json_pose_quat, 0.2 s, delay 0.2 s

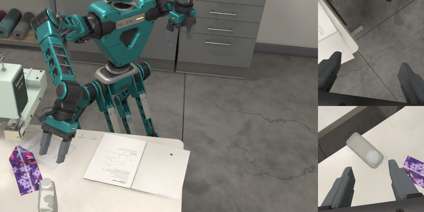R 510 -621 237, 18 -46 -87, -93 -37 0, 57. L 410 -5 402, 0 0 -100, 0 100 0, 94. Camera 1360 -998 1155, -57 54 -62, 65 76 7
{"right": {"position": [0.510, -0.621, 0.237], "rotation": [0.145, 0.799, -0.544, 0.213], "gripper": 0.057}, "left": {"position": [0.410, -0.005, 0.402], "rotation": [0.000, 0.000, -1.000, 0.000], "gripper": 0.094}}

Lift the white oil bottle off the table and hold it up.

{"right": {"position": [0.511, -0.624, 0.232], "rotation": [0.145, 0.798, -0.544, 0.214], "gripper": 0.054}}
